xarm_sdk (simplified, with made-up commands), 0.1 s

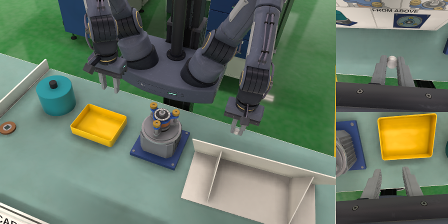R 430 -78 207, 0 0 -100, 1 -100 0, 36. L 379 357 132, 0 -1 -100, 1 -100 1, 17. Base. Camera 1066 335 916, -64 -21 -74, -36 93 4
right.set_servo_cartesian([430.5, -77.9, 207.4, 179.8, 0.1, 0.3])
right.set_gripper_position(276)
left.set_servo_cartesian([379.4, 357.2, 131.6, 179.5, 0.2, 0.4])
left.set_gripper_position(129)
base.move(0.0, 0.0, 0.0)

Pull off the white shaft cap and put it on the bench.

right.set_servo_cartesian([434.8, -22.2, 213.7, 180.1, 0.1, 0.3])
left.set_servo_cartesian([366.0, 405.5, 104.8, 179.8, 0.1, 0.4])
left.set_gripper_position(0)
